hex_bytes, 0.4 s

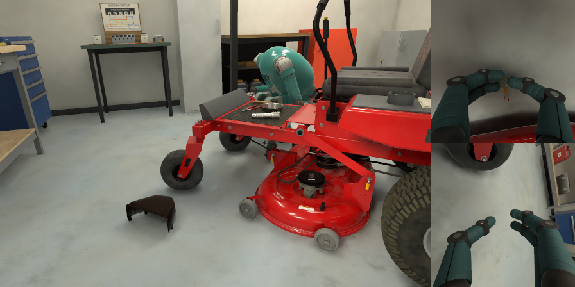R 195 658 2523, -64 57 -52, -66 -75 -1, 25, tips 0 -22 145, 12 20 146, -12 20 146. L 412 939 1991, 0 100 0, 78 0 62, 7, tips 0 15 130, 12 -6 130, -12 -12 132. Base. Camera 947, -1 37 93, 100 3 0

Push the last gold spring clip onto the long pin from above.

800800800800800800CE1800800800800800800800800800804804734800800800FFF800800800800800800800800800800800800
